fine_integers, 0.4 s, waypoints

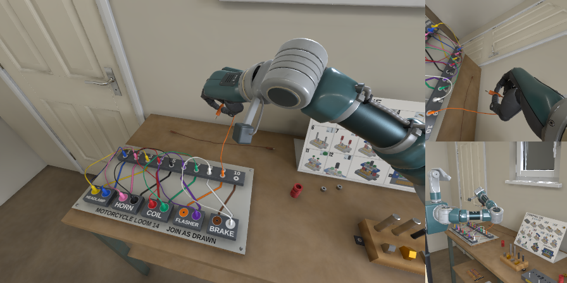R 512 94 1172, 51 11 -86, 24 93 26, 0, tips 17 35 106, 19 54 109, 7 45 63, -10 42 56, -22 42 51. Base. Camera 134 18 1429, 70 18 -69, 24 -97 0
51206,9407,117203,4121,25888,2668,0,1742,3481,10648,1869,5418,10861,663,4451,6315,-1034,4226,5647,-2199,4188,5145,0,0,0

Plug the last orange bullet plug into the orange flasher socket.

44396,14142,116852,-1541,24378,4164,0,1823,4145,10332,1994,4825,10482,661,4453,6352,-1054,4249,5626,-2159,4170,5172,-2,-10,0
